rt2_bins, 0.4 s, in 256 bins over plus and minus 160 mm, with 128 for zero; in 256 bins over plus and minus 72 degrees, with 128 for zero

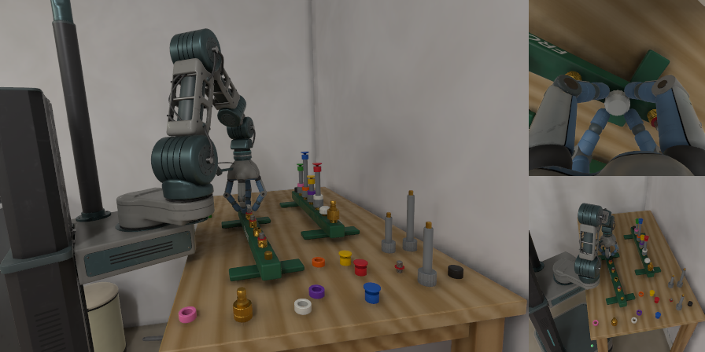R 377 40 897, 0 0 -100, 62 78 0, 38, tips 0 -27 156, 28 0 157, 0 29 156, -28 0 157. Base. Camera -65 -806 1150, 52 84 -16, 85 -53 -6

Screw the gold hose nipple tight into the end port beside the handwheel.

0 126 123 146 128 128 128 193 128 129 130 126 128 129 128 127 129 130 128 129 128 128 128
